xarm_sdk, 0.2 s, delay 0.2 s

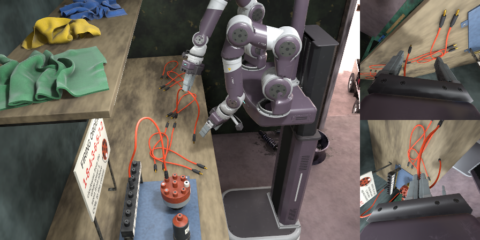R 391 -27 1120, 32 25 -91, -74 -53 -41, 6. L 303 102 975, 43 -26 -86, 72 68 15, 80. Base. Camera 420 1201 1831, 1 -81 -58, -100 3 -6
right.set_servo_cartesian([390.6, -27.4, 1119.6, -155.9, 0.7, -53.8])
right.set_gripper_position(55)
left.set_servo_cartesian([303.2, 102.2, 974.6, 170.0, 28.8, 128.7])
left.set_gripper_position(726)
base.move(0.0, 0.0, 0.0)

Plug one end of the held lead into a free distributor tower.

right.set_servo_cartesian([391.3, -27.3, 1108.9, -156.0, 0.2, -53.8])
right.set_gripper_position(0)
left.set_servo_cartesian([292.8, 83.7, 962.4, 178.8, 34.9, 136.7])
base.move(0.0, 0.2, 0.0)
